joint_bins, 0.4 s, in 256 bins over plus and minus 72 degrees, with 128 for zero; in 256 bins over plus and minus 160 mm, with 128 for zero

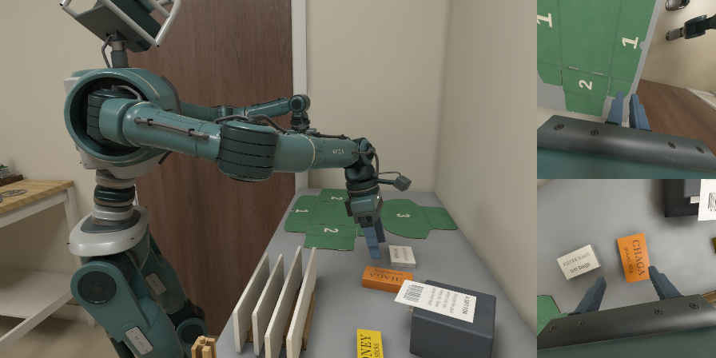R joints 79 44 -91 81 68 -76 75, 571 -299 81, 21 -15 -97, -56 -83 1, 74. L joints 71 37 -63 78 72 -101 -79, 549 247 154, 1 0 -100, -91 41 -1, 12. Torso joints 448. Base. Camera 219 -963 434, 16 95 -26, 98 -18 -4

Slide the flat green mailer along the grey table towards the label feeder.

130 126 127 132 128 125 133 172 128 128 128 128 128 128 128 29 128 128 128 128
